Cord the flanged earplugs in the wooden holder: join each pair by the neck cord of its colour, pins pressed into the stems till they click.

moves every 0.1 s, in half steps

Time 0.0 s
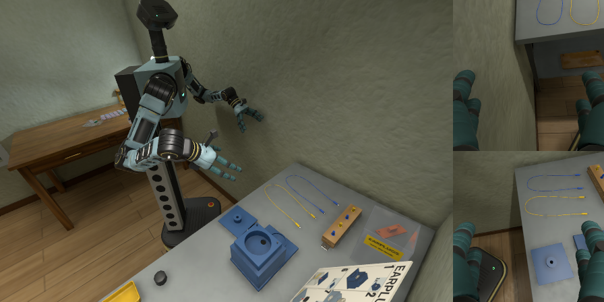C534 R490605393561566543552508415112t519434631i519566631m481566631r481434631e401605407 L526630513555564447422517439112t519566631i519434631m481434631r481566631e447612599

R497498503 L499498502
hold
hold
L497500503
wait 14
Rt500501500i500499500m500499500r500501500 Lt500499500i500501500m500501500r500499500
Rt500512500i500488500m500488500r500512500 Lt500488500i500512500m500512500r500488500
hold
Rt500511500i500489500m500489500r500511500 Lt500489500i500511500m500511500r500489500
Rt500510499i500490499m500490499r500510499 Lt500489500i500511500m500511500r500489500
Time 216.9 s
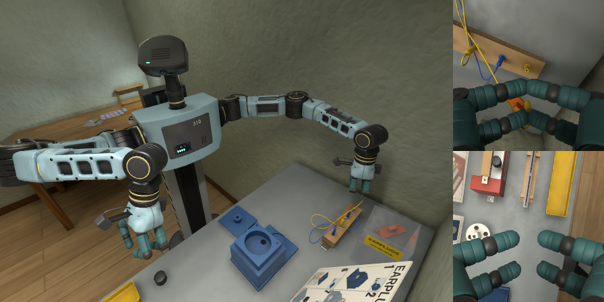C534 R443607316475593472425500566015t519484609i519516609m481516609r481484609e380560344 L607640385506600497546500589000t519504610i519493611m481494610r481507610e565582454

hold
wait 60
L493522502511500506500
L489544501520500514500
L484564500524500514500
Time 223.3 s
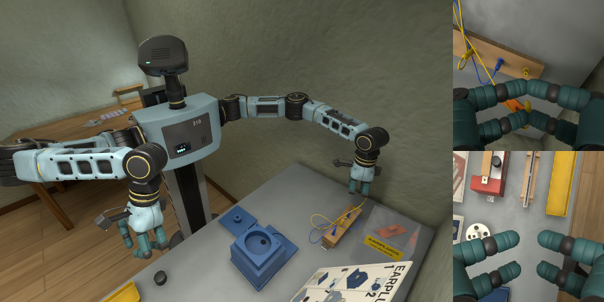C534 R443607317475593472425500566015t519484609i519516609m481516609r481484609e380560344 L607643386503600501546497589000t519504610i519493611m481494610r481507610e564583450

L486570499520500511500
L489564501
L492550504506500502500
L495530503
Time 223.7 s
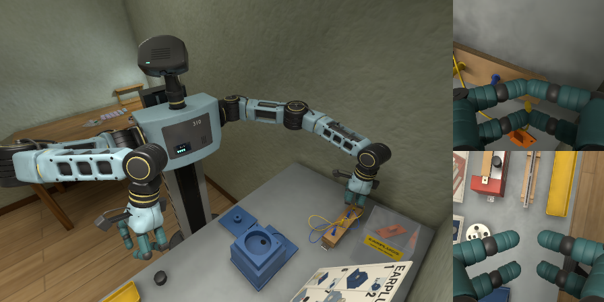C534 R443607316475593472425500566015t519484609i519516609m481516609r481484609e380560344 L605654385498599510546492588000t519504610i519493611m481494610r481507610e561589442

hold
hold
hold
hold
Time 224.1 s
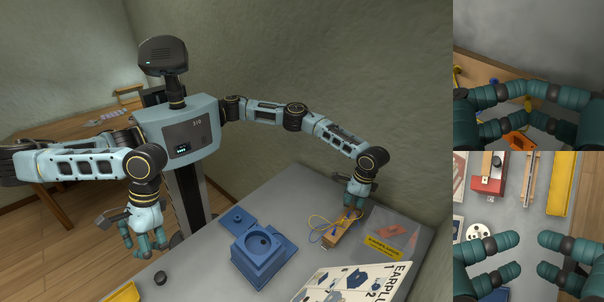C534 R443607316475593472425500566015t519484609i519516609m481516609r481484609e380560344 L605656385498599510546492588000t519504610i519493611m481494610r481507610e561590441

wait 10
L497500503
L496500505
hold
L498502506
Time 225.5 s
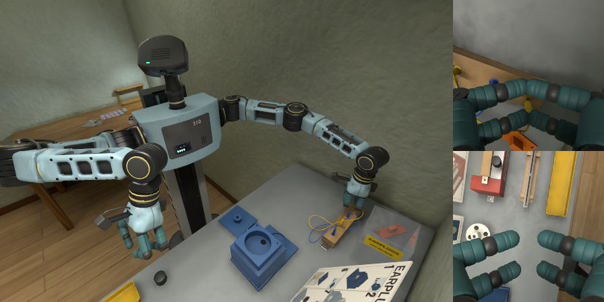C534 R443607316475593472425500566015t519484609i519516609m481516609r481484609e380560344 L605656386498599510546492588000t519504610i519493611m481494610r481507610e561590442

L499502504
L497504503
L497506503
L496506502
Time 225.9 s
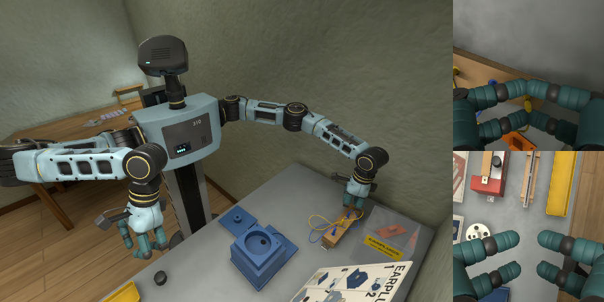C534 R443607316475593472425500566015t519484609i519516609m481516609r481484609e380560344 L605657386498599510546492588000t519504610i519493611m481494610r481507610e561590442

L497508503
L497508503
L497508503
L497508503
